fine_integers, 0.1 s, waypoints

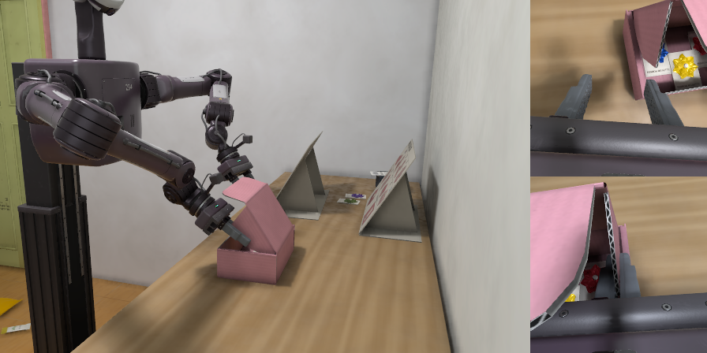R 520 -98 104, 83 -1 -56, -3 -100 -2, 2. L 460 162 145, 60 -14 -79, -23 -97 0, 59. Base. Camera 819 -1080 503, -24 94 -23, 97 25 2
51983,-9755,10373,-27681,559,-14728,228,45981,16228,14525,28845,-3408,9919,5906,0,0,0

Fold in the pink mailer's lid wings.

52088,-9884,10249,-27746,575,-14656,27,47699,17046,21783,27143,-10813,6387,6985,8,22,-1
